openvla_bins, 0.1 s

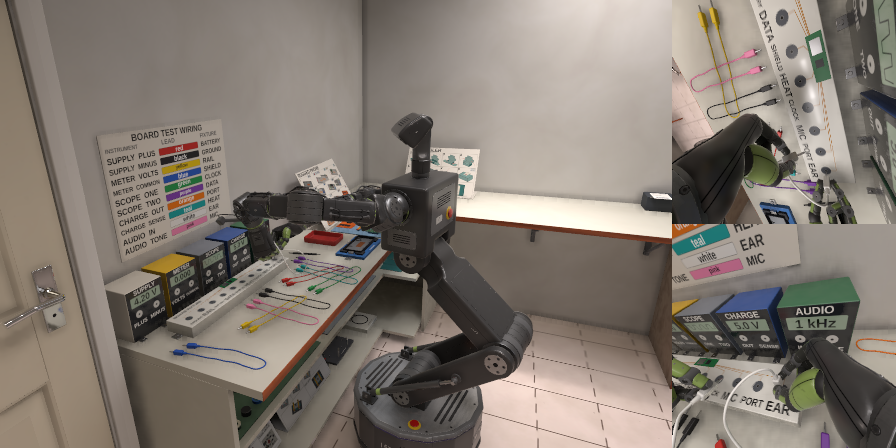R -231 100 1589, -30 85 -43, -88 -8 46, 2, tips 15 34 124, 16 56 125, 6 45 63, -10 43 56, -22 42 51. L -235 103 1469, 22 33 92, -17 -91 37, 2, tips 16 -35 124, 16 -57 125, 7 -45 64, -10 -43 57, -22 -42 52. Base. Camera 665, -2 -95 -32

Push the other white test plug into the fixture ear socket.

128 129 128 128 128 128 0 128 128 128 128 128 128 128 128 128 128 128 128 128 128 128 128 128 128 128 128 128 0 128 128 128 128 128 128 128 128 128 128 128 128 128 128 128 128 128 128
